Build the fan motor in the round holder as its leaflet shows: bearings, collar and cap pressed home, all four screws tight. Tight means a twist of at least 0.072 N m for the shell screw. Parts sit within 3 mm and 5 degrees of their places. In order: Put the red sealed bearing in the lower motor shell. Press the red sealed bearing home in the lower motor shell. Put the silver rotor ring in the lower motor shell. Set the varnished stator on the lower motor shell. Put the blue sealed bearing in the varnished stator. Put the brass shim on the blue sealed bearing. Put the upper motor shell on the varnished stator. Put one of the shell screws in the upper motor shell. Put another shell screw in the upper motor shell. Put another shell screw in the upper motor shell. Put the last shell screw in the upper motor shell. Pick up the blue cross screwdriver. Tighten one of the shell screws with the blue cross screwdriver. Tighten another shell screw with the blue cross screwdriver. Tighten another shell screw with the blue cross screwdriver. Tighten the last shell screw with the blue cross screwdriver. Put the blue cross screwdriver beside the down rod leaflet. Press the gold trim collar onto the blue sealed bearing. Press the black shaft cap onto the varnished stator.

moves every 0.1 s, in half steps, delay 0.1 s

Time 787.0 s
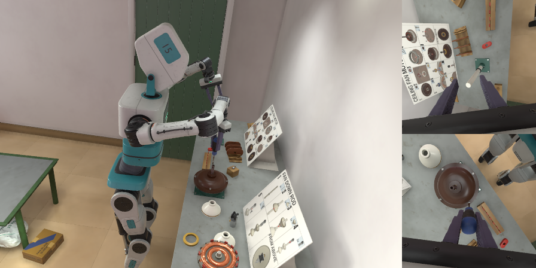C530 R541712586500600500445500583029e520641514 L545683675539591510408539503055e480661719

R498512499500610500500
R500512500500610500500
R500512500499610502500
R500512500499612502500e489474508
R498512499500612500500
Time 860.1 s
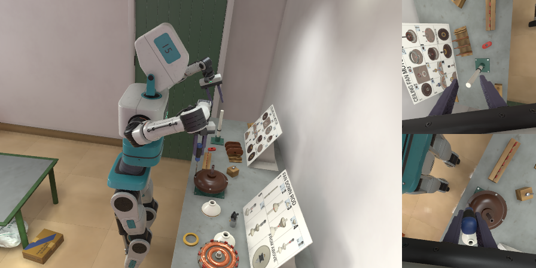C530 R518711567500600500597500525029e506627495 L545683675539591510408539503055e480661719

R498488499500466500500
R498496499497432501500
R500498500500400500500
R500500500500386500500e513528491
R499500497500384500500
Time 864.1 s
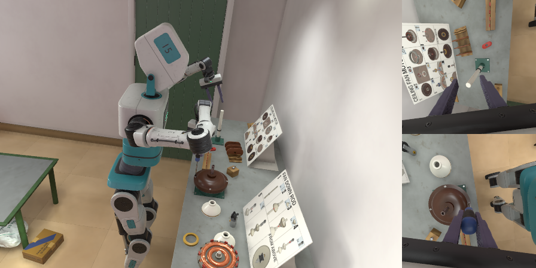C530 R519711566500600500413500549029e514647491 L545683675539591510408539503055e480660719

R498512499500618500500
R498512499500616500500
R500512500500616500500
R500512500500618500500e492476503
R500512500500618500500e491474505
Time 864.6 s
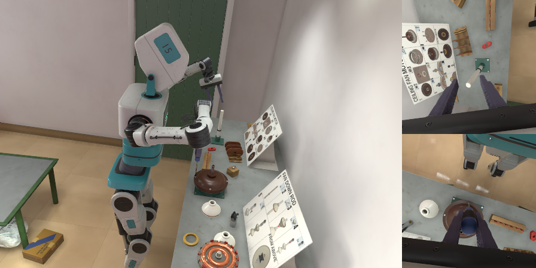C530 R518711566500600500503500600029e512641492 L545683675539591510408539503055e480661719

R500512500500618500500e491476505
R500512500500618500500e491476505
R500512500500618500500e490476507
R500512500500610500500e492478507
R500512500501570503500e496488505
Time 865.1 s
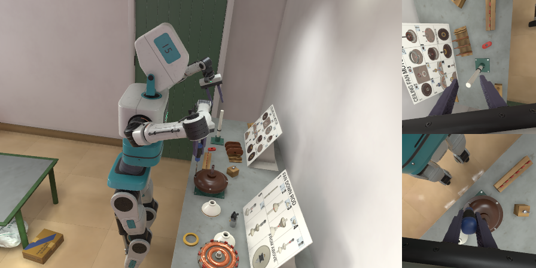C530 R518711567501600500590500543029e509633493 L545683675539591510408539503055e480661719

R500512500501526503500
hold
hold
R498498499
R498486499500498500500
R498482499500486500500
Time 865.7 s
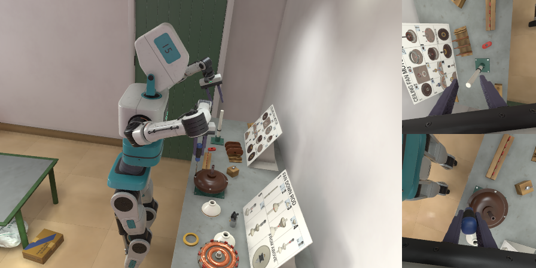C530 R519711567500600500599500514029e508631493 L545683675539591510408539503055e480661719

R500488500500466500500
R500496500500430500500
R500498500500400500500
R500500500500386500500
R498500499500384500500
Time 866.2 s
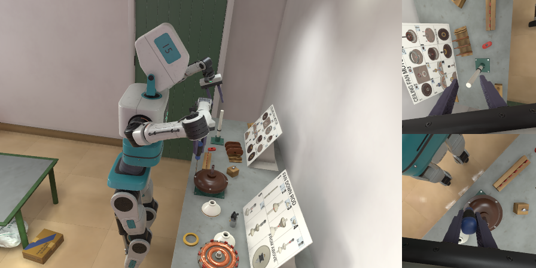C530 R518708567500600500580500560029e509634492 L545683675539591510408539503055e480660719

R499500497500384500500
R501500498500384500500e508522497
R500500500500382500500
R500500500500382500500
R500500500500384500500
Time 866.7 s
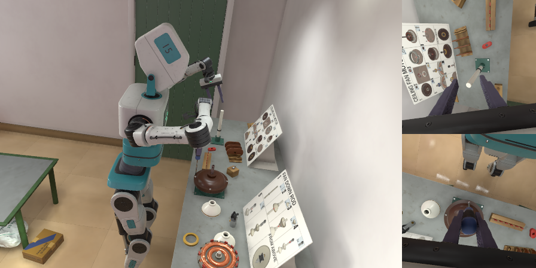C530 R518708566500600500483500599029e512641491 L545683675539591510408539503055e480661719

R501500498500384500500
R501502498500382500500e506520501
R502502501500382500500
R502500501500384500500
R500500500500384500500
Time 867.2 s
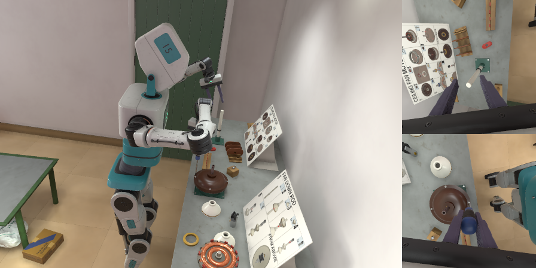C530 R519708566500600500404500529029e514648491 L545683675539591510408539503055e480661719

R500500500500382500500
R502500501500382500500e506518505
R502500501498382499500
R500500500498384499500
R499500502499384502500e503504504
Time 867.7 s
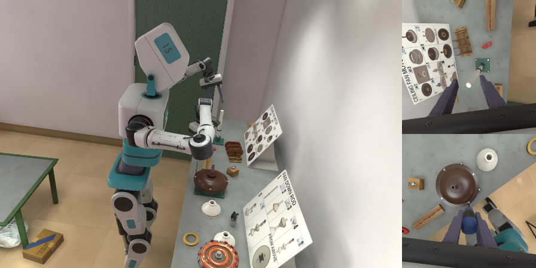C530 R519708566500600500432500427029e516654492 L545683675539591510408539503055e480660719

R501502503499388502500e499492497
R502504501500416500500
R500508500501450498500
R500512500500476500500
R500512500500492500500
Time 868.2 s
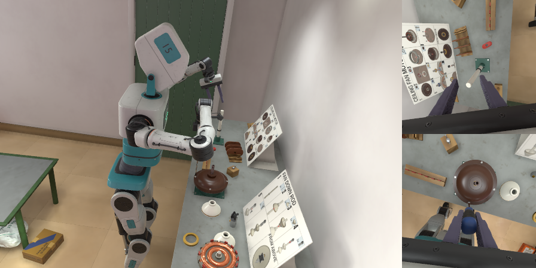C530 R519710566500600500510500400029e517656493 L545683675539591510408539503055e480660719

R500512500
R500512500500508500500
R500512500500548500500
R500512500500590500500e495486496
R499512497500610500500
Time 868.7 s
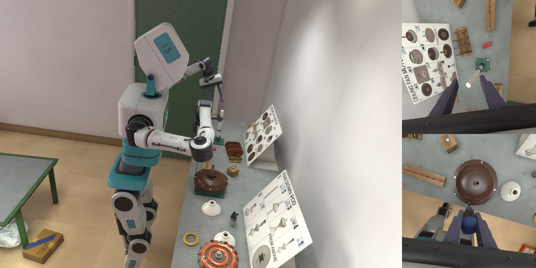C530 R519711567500600500499500400029e517656493 L545683675539591510408539503055e480660719

R499512497502614501500
R499512497502614501500
R498512499500614500500
R498512499500614500500e495482497
R498512499500616500500e493478497
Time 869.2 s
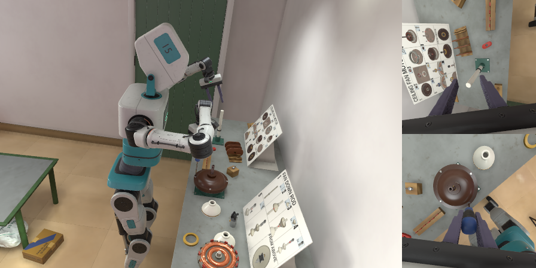C530 R519711566500600500413500451029e516652492 L545683675539591510408539503055e480661719

R498512499500616500500
R498512499500614500500
R498512499500614500500
R498512499502614501500
R498512499502614501500e492480498
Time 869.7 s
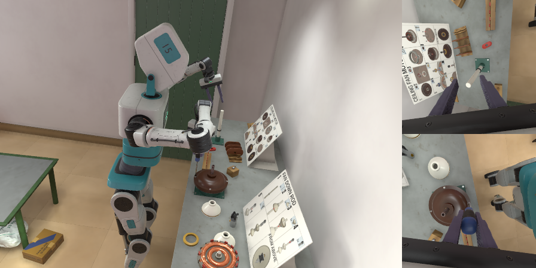C530 R518711566500600500415500552029e514646492 L545683675539591510408539503055e480661719

R498512499500614500500e493478501
R499512502500616500500e492476503
R500512500499616502500
R500512500499614502500
R498512499500614500500
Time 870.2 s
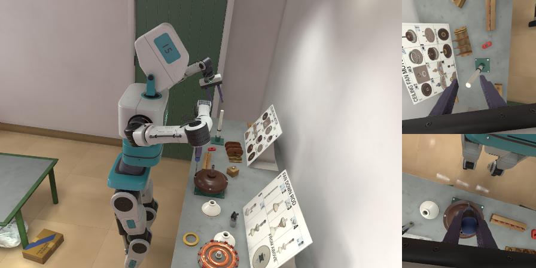C530 R518711566500600500505500600029e511639492 L545683675539591510408539503055e480661719

R497512501500614500500
R500512500500614500500
R500512500502616501500e489472506
R500512500502608501500
R500512500500568500500
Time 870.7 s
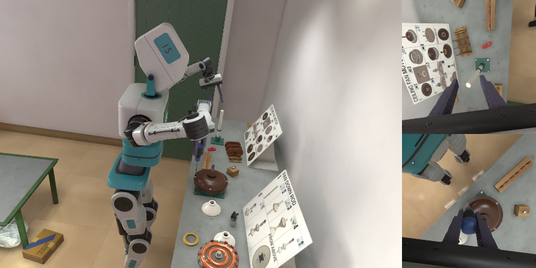C530 R519711567500600500590500544029e509633493 L545683675539591510408539503055e480660719

hold
hold
hold
R498498499
R498486499502498501500
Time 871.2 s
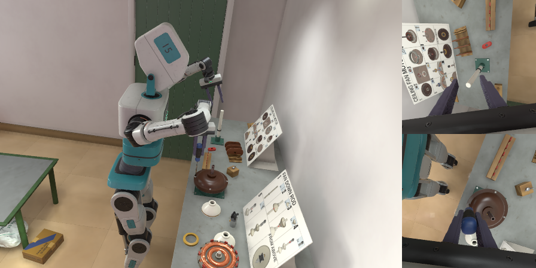C530 R519711567500600500599500516029e508630494 L545683675539591510408539503055e480660719

R500482500499486502500
R500488500500466500500
R498496499500432500500
R500500500500400500500
R501500498500386500500
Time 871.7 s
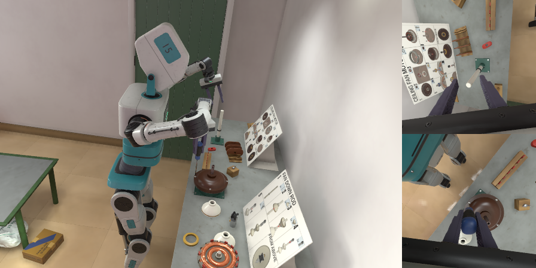C530 R518709567500600500585500552029e508632493 L545683675539591510408539503055e480660719

R501500498500384500500
R500500500500384500500e510524498
R498500499500382500500
R498500499500382500500
R501500498500384500500
